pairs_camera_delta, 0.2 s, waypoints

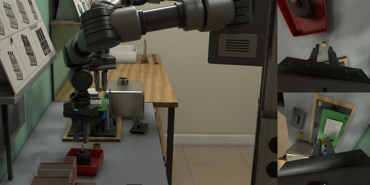R -146 -18 1628, -1 97 26, -89 11 -45, 16. L -194 154 1425, -2 97 26, -88 -14 46, 30. Base. Camera 1333, 2 -97 -26

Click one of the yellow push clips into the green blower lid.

R: position x=-49 y=-9 z=+34 rotation rx=+0.1 ry=-6.4 rz=-1.2 grip=-8 | L: position x=+0 y=+0 z=+0 | base forward=+0 left=+0 turn_left=+0.0
